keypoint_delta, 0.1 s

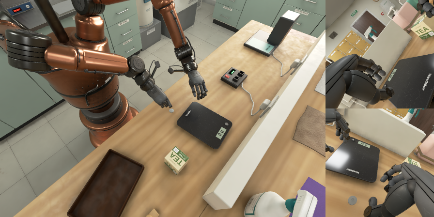R 10 590 426, 33 92 21, 54 0 -84, 23, tips 13 15 90, 14 64 91, 5 37 62, -9 34 56. L 152 590 458, 20 86 -46, -34 50 80, 26, tips 13 -20 104, 18 -59 105, 3 -59 105, -10 -59 102. Camera 692, -1 83 55, 100 1 0

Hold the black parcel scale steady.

R501504500497500505501500497t500500500i500500500m500500501r500501499 L498504502502497495499501503t500500500i500500500m500500500r500500500
